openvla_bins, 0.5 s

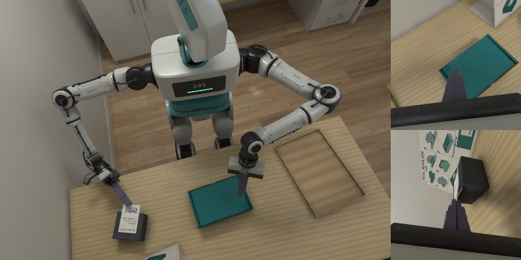R -293 321 1085, 66 72 -22, -3 32 95, 0. L 182 254 1001, -4 82 58, -98 -16 15, 0. Base. Camera 1174, -7 -43 -90

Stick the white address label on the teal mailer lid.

125 102 89 118 136 123 0 128 128 128 128 128 128 0 128 128 128
